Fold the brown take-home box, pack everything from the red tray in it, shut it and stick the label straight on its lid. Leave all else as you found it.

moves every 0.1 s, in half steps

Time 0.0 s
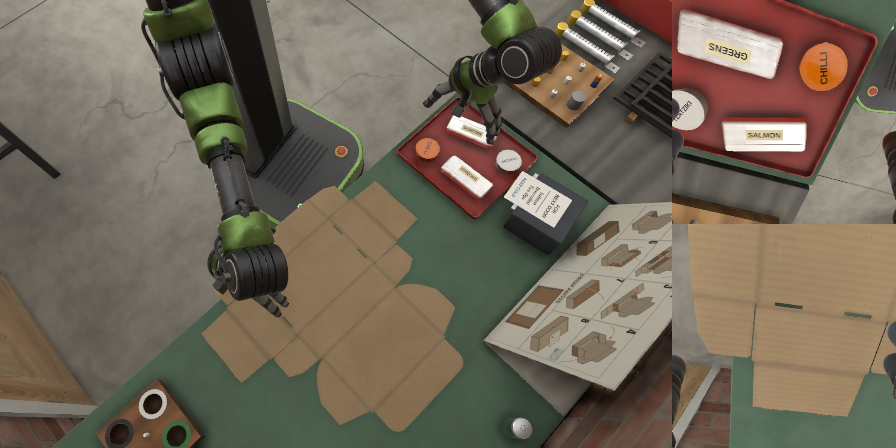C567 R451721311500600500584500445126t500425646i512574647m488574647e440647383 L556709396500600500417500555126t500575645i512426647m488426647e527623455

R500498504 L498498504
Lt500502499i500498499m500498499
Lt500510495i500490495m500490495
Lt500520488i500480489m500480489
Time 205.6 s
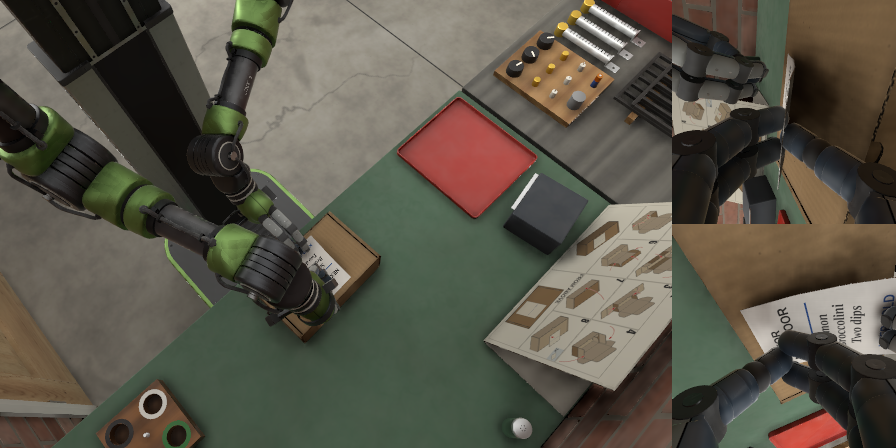C567 R488717310511591540445472579000t500497644i512505646m488505646e395656340 L474718329568536436474593525000t500506644i512494646m488494646e462656440

R509544517
R502536506 L498502502
R498524502
R498514502
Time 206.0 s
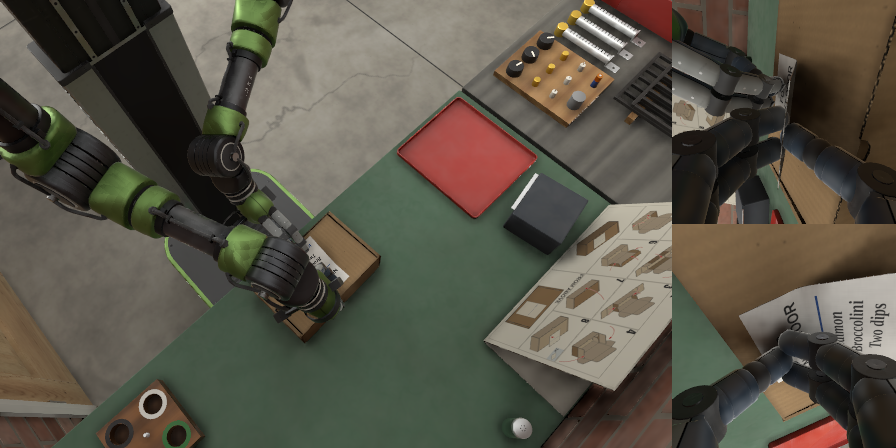C567 R489724312512591540445472579000t500497644i512506646m488505646e396656340 L473720329567539437472592526000t500506644i512494646m488494646e462656440

R498512502
Ri500498500
hold
hold
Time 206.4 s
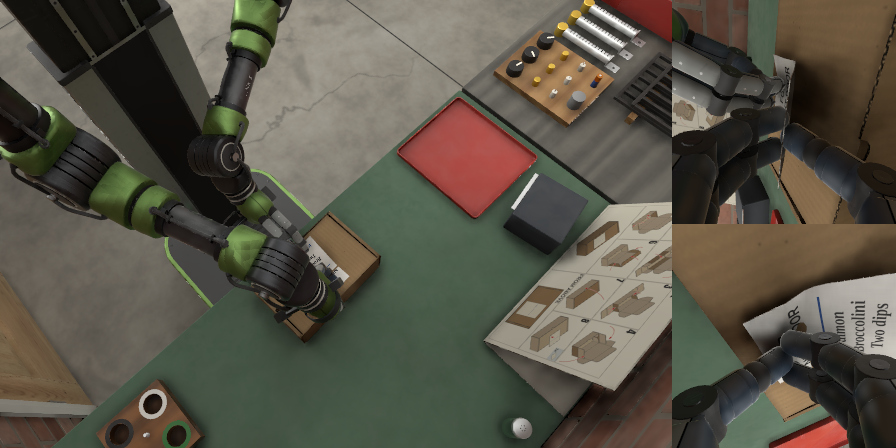C567 R489724312512591540445472579000t500497644i512507646m488505646e396656340 L473720329567539437472592526000t500507644i512494646m488494646e461656439

Lt500494497i500506497m500506497
Lt500501500i500501500m500501500
Lt500502500i500498500m500498500
Lt500503500i500497500m500497500
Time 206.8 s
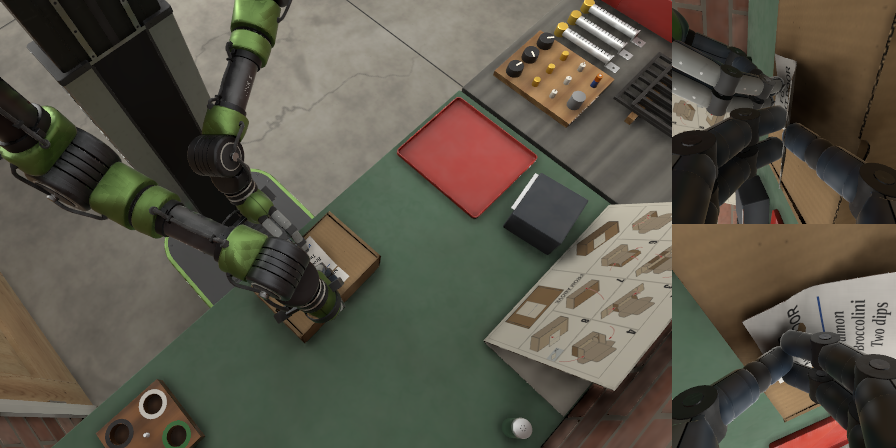C567 R489724312512591540445472579000t500497644i512507646m488505646e396656340 L473719329567539437472592526000t500508644i512494647m488494646e461656439

Lt500503500i500496500m500496500
Lt500506500i500493500m500493500
Lt500508500i500493500
Lt500508501i500495500m500495500
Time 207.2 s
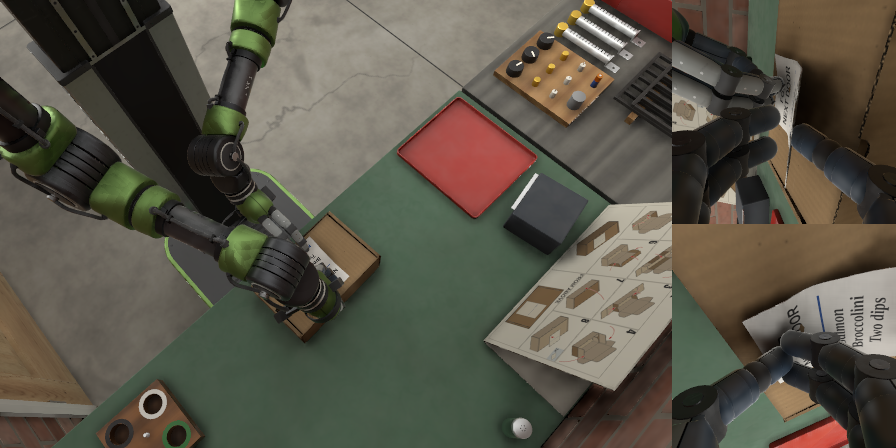C567 R489724312512591540445472579000t500497644i512507646m488505646e396656340 L473719329567538437472592526009t500514644i512488646m488488646e461656439

Lt500506501
Lt500504501
L500500500502500500500
L500500500502500502500
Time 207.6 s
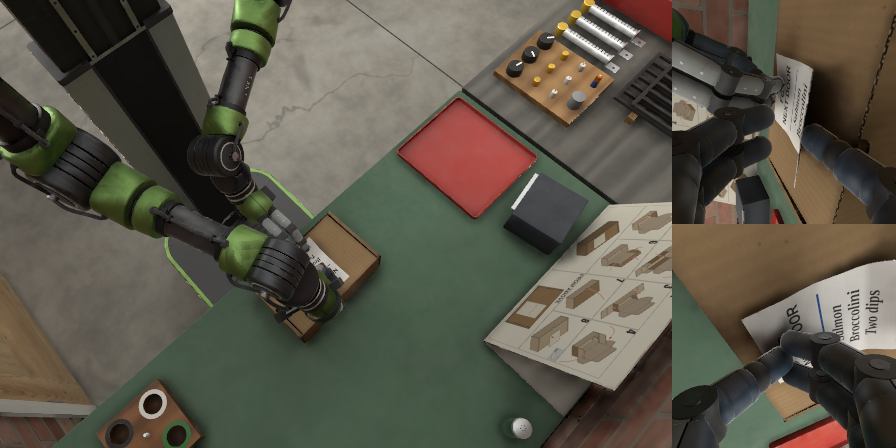C567 R490724312512591540445472579000t500497644i512507646m488505646e396656340 L473719329567539437472592526018t500520646i512485646m488485646e461656439

L502498498506500504500t500500501
L502496498507500509500t500499500
L504496496513500513500t500498500
L504498496519500518500t500497500
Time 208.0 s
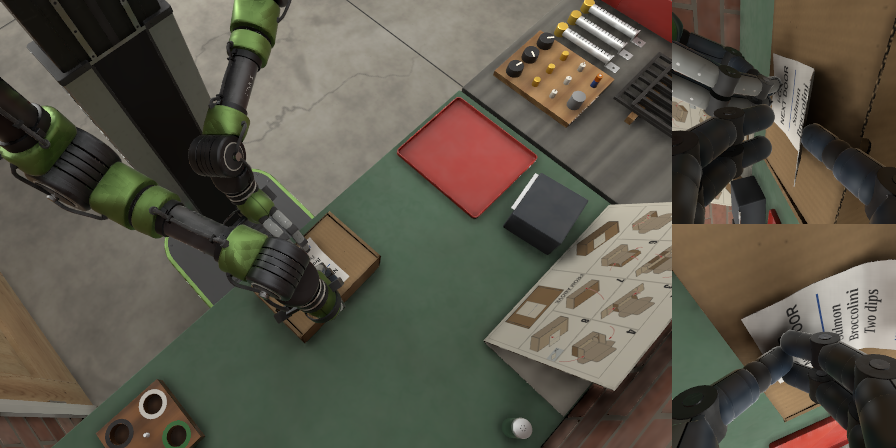C567 R490724312512591540445472579000t500497644i512507646m488505646e396656340 L474719329565544438468590530017t500520646i512485646m488485646e461657439

L506498495524500524500
L507500493529502533500t500498500
L509500493531502537500
L509502493531506541500
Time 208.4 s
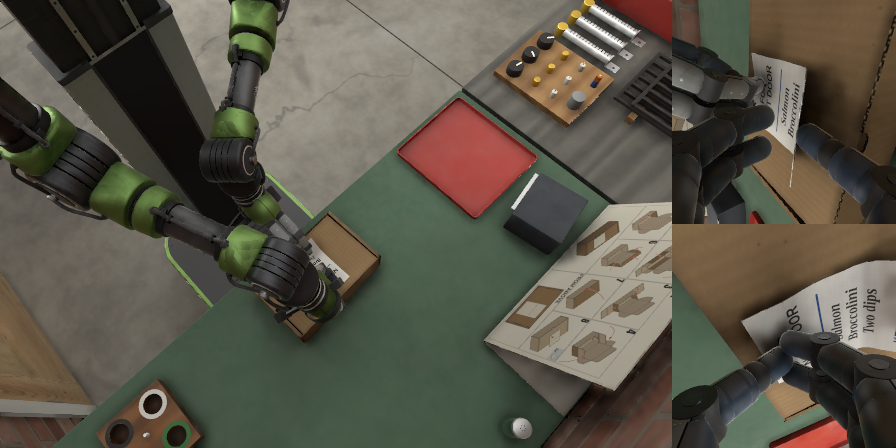C567 R490724312512591540445472579000t500497644i512506645m488505646e396656340 L474720328556563446454578543014t500516646i512485646m488485646e459657435

L509502493529508540500
L506502495525508538500
L502502500519506532500t500501500
L493502507514504523500
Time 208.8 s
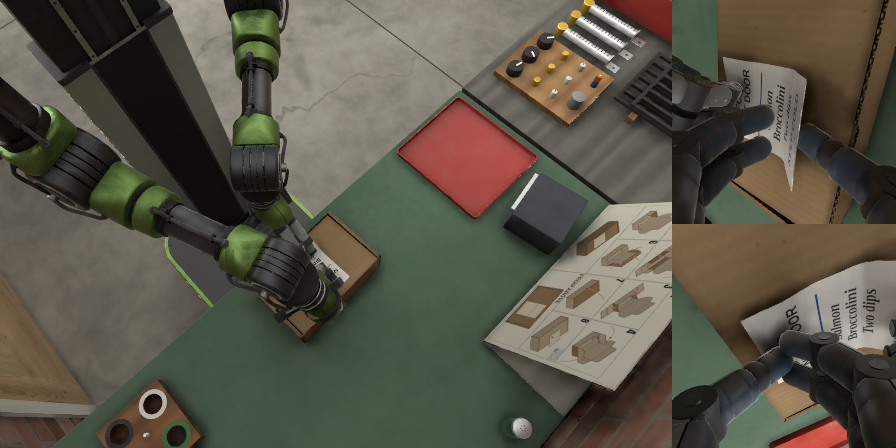C567 R490724312512591540445472579000t500497644i512506645m488505646e396656340 L475720328538581455441559556014t500516645i512485646m488485646e457658429

L485502515509502515500t500501500
R496510504 L476498522t500501500
L471496530500500502500
L469494532498500498500
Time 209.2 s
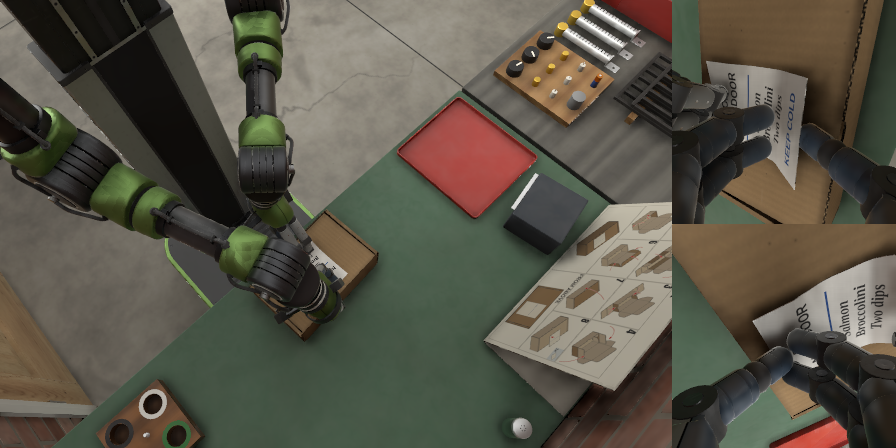C567 R490724312511591541445472579000t500497644i512512648m488505646e396656340 L472721330532584457438553558015t500517646i512485646m488485646e457658429

L474494528
Rt500504497i500485495m500496498 L480494520
Rt500514492i500474490m500488494
Rt500522486i500467486m500481490 Lt500501499
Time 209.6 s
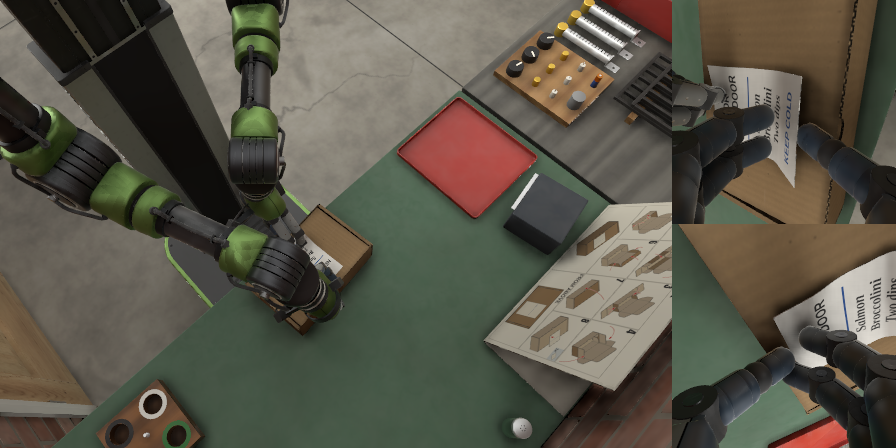C567 R489724313511590541445471578000t500499643i512517649m488504646e396656340 L469720333533584456439554558015t500517646i512485646m488485646e457657433

Ri500468486m500481490 Lt500499499
Ri500475488 Lt500499500
Rt500515490i500479490
Rt500512492i500481491m500485492
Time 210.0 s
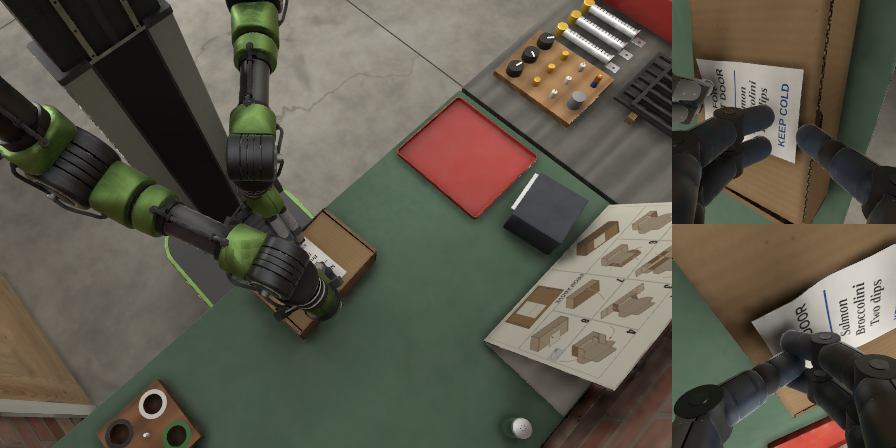C567 R489724313512591541445472579000t500504640i512507646m488503645e396656340 L469720334533584456439554558014t500517645i512485646m488485646e457657433

Rt500507495i500486494m500489495
Rt500501499i500491497m500494498
Rt500495502i500496499m500499500 L500502498
Rt500493503i500498500m500502501 L502502496
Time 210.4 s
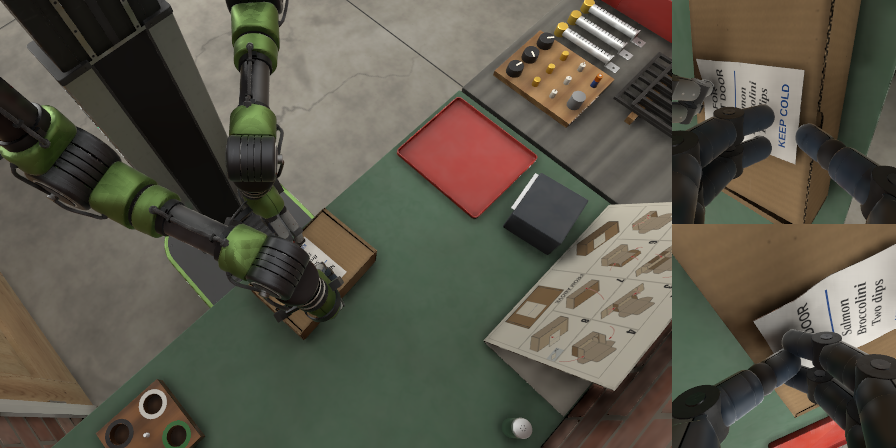C567 R489724313512591541445472579000t500501641i512508646m488504646e396656340 L469720333533584457439554558014t500516645i512485646m488485646e457657433

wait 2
Rt500496501
Rm500502501
hold
Ri500495499 L498500504498500498500
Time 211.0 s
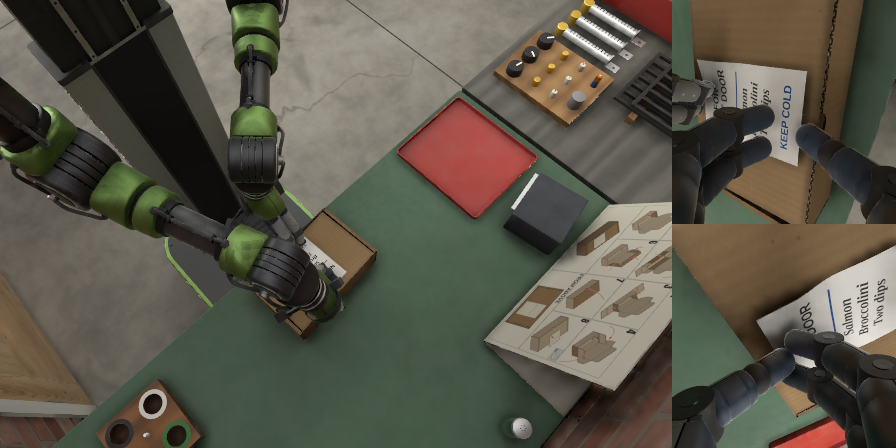C567 R490724312512591541445472579000t500498642i512509646m488504646e396656340 L469720333533584457439554558014t500516645i512485646m488485646e457657433

R496506502t500497501 L495494516497498494500
R496500502 L491488535493496485500
R492492505m500502500 L497478564486492475500
R487482511500498500500m500501500 L509470589479490466500
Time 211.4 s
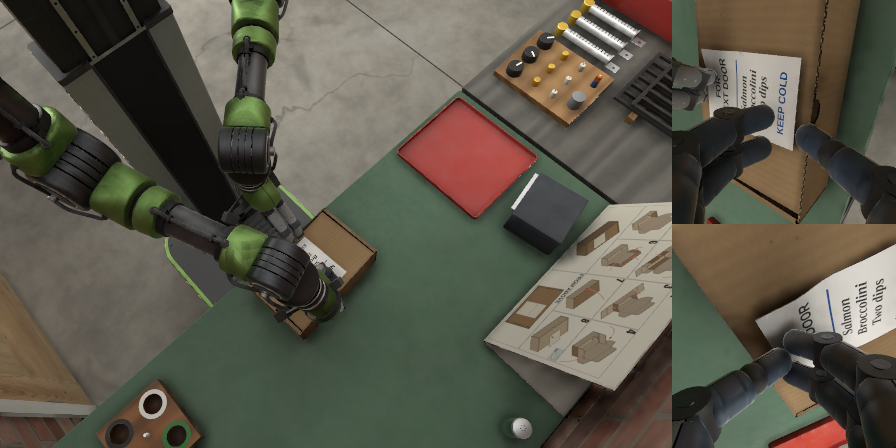C567 R489724313512591541445472579000t500496643i512508646m488505647e396656340 L469719338540580455442560554014t500516645i512485646m488485646e458657439

R485476515500496500500t500508496i500490496m500493496 L533464605471490460500
R487474517t500517489i500484492m500486492 L559460607469492459500
R489484515496496500500t500519488i500483491m500484491 L584460603475496468500
R491492511492496501500t500511494i500489495m500490496 L599460594484498479500
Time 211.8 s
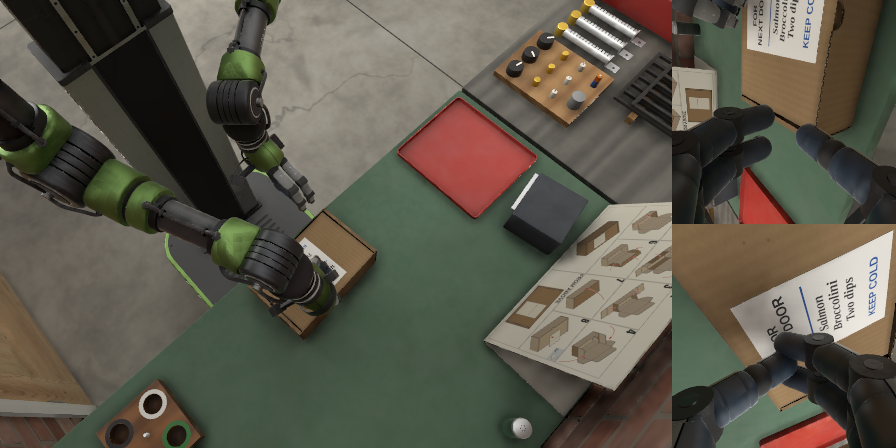C567 R487720315511591540444472578000t500500640i512502644m488503644e393656342 L477712355558561446454579541014t500516646i512485646m488485646e461650462

R489498513484496505500t500503499i500496498m500496499 L604462583495498492500
R485502517473496508500t500497502i500501501m500502501 L601466570502498500500
R480508520467496509500t500495502i500503501m500503501 L597468562506498504500
R478516522465496509500m500503501 L595468560507498507500
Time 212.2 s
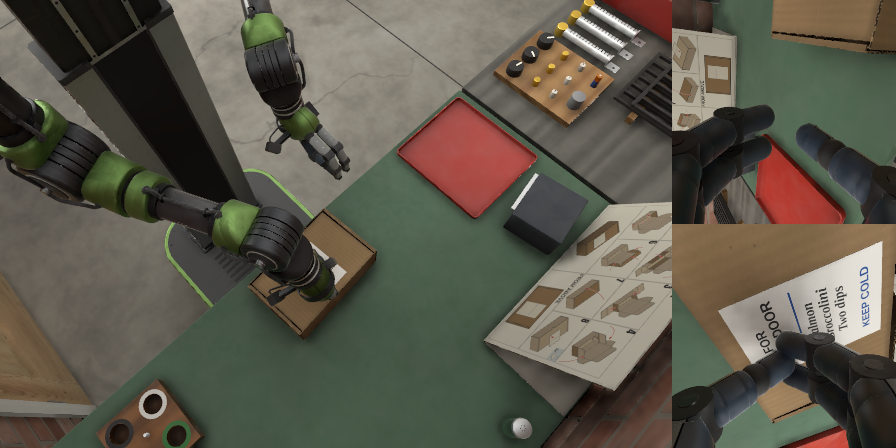C567 R485720317507596529443480579000t500498641i512504646m488505646e390657344 L495706368559560446456580540014t500516646i512485646m488485646e442644471

R480522520471496508500 L584470553507498507500
R487524515 L565478539505500506500
R493516507t500498501 L540488523504500504500
R496502504
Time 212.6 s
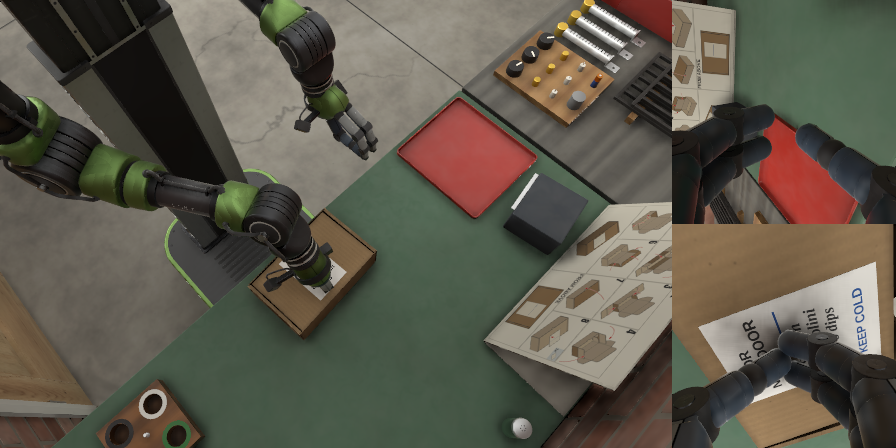C567 R483724320503599517442488580000t500495642i512505646m488506646e388657346 L506702375557564448453577543014t500516646i512485646m488485646e426645460

R491488507t500503499i500496499m500496499 L508498505
R483480517t500513493i500489495m500488494
R476486524t500521487i500482491m500481490
R472500526t500515491i500487493m500486493
